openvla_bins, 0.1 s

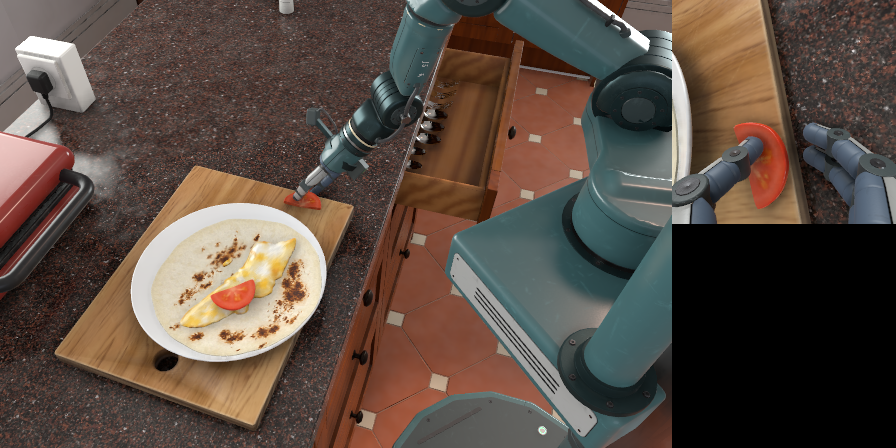R -50 -58 971, -61 55 56, 44 -35 83, 28, tips 0 -22 122, 10 20 123, -10 20 123. Camera 720, 0 -66 -75

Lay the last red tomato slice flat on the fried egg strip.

129 126 130 126 127 129 66 128 128 128 128 128 128 128 128 128
